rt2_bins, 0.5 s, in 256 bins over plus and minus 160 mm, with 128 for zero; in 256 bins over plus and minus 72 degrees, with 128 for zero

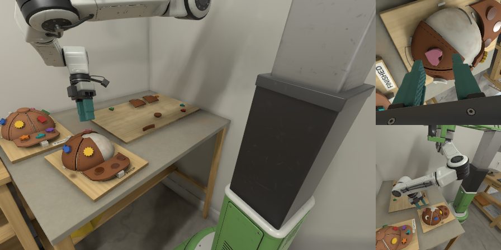R 488 313 973, -49 8 -87, -84 -31 44, 39. Base. Camera -220 407 1304, 68 -56 -47, -60 -80 8

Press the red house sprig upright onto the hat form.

0 127 128 144 129 103 145 148 128 128 128
